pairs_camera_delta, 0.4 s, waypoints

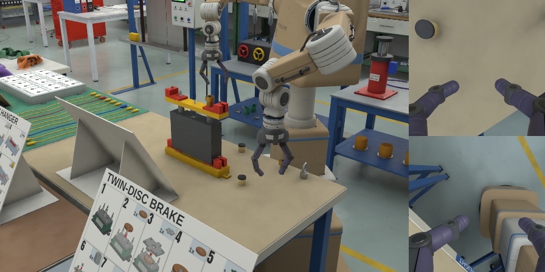R 35 -246 1953, 1 91 41, 99 -5 9, 64, tips 0 -19 146, 0 62 147. L 201 105 1308, 2 92 40, 99 -6 8, 45, tips 0 31 146, 0 -31 146. Base. Camera 1510, -1 -91 -40

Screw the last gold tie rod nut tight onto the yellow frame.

R: position x=+0 y=+0 z=+0 rotation rx=+0.0 ry=+0.0 rz=+0.1 thumb thumb_x=+0 thumb_y=+0 thumb_z=-1 index index_x=+0 index_y=+0 index_z=+0 | L: position x=+0 y=+0 z=+1 grip=-1 thumb thumb_x=+0 thumb_y=+0 thumb_z=+0 index index_x=+0 index_y=+0 index_z=+0 | base forward=+54 left=-83 turn_left=+12.6
